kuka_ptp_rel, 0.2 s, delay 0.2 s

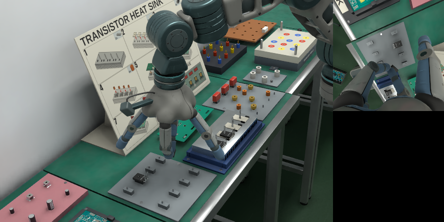R joints -3 -65 36 69 7 71 122, 429 446 87, 6 3 -100, 47 -88 0, 0, tips 0 -7 157, 105 0 153, 0 9 157, -105 0 152. Torso joints 489. Camera -91 1048 659, 56 -65 -51, -78 -62 -6

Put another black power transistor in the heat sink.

PTP_REL {A1 3.91, A2 -3.15, A3 -3.91, A4 4.78, A5 -1.77, A6 -0.90, A7 -6.66}
SET_index({index_x -2.7, index_y 0.0, index_z 1.6})
SET_ring({ring_x 3.5, ring_y 0.0, ring_z 2.7})
